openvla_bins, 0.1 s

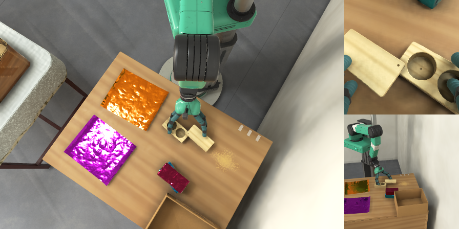R 61 60 993, 2 81 59, -99 -8 13, 121, tips 19 -69 147, 18 68 147, -18 68 146, -18 -68 147. Camera 1022, -1 -21 -98

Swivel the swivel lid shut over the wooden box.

127 131 127 128 130 138 245 128 128 128 128 128 128 128 128 128 128 128 128
